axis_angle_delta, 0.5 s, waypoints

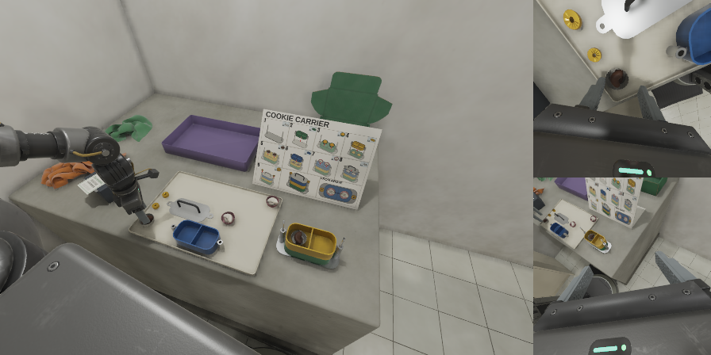R 433 -313 426, 45 55 -71, 77 -63 0, 110. L 344 597 68, 0 -1 -100, -58 -81 0, 58. Base. Camera 123 35 707, 62 29 -73, 43 -90 0

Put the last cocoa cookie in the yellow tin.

right position: 0.0 0.0 0.0
left position: 0.1 1.1 -4.2; rotation: 0.84 -0.23 0.49 0.2
base: 0.0 0.0 0.0
